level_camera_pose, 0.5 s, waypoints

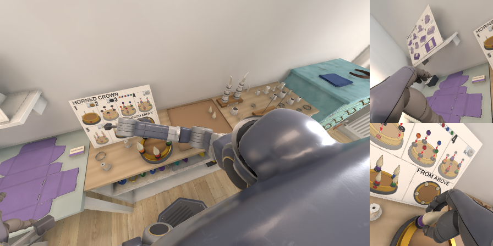R -236 585 393, 0 100 0, 1 0 100, 24, tips 14 26 125, 24 65 126, 6 63 126, -10 42 56, -22 41 51. L -484 433 21, -46 83 33, 67 56 -49, 96, tips 15 12 123, 21 -106 124, 4 -106 125, -13 -107 122, -28 -104 102. Base. Head -37 52. Camera 697, 0 79 62, 100 0 0
R441646348500600500501500600024t500500500i500500500m500500500r500500500l500500500 L379608255454583533567556451096t500500500i500500500m500500500r500500500l500500500 B500500500 E500500

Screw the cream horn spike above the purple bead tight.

R441646348500600500501500600032t502498500i500505499m501508500r500498505l501498506
